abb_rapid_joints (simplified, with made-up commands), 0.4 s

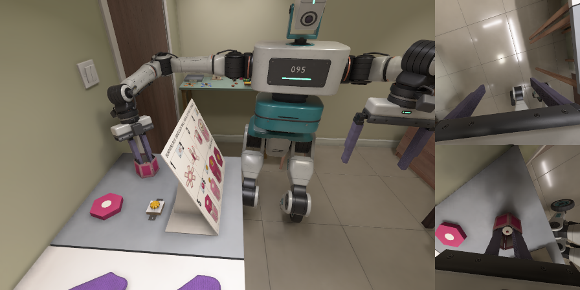R joints 89 88 -95 89 -78 77 -60, 411 -511 37, 12 21 -97, -86 51 0, 27. L joints 108 46 -93 107 105 -96 62, 427 198 171, 0 0 -100, 0 -100 0, 128. Torso joints 199. Base. Camera 943 -115 512, -82 -19 -55, -22 98 -1
T_ROB_R: MoveAbsJ [89.0,88.0,-95.0,89.0,-77.7,77.0,-60.3], v10, fine, tool0;
T_ROB_R: g_MoveTo 26.6;
T_ROB_L: MoveAbsJ [108.4,46.2,-92.9,107.1,105.3,-96.1,61.5], v10, fine, tool0;
T_ROB_L: g_MoveTo 128.0;
Set_torso [198.9];
Set_base [0.0,0.0,0.0];

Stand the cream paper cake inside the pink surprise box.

T_ROB_R: MoveAbsJ [88.8,87.9,-95.1,88.9,-77.7,76.7,-60.5], v10, fine, tool0;
T_ROB_R: g_MoveTo 41.6;
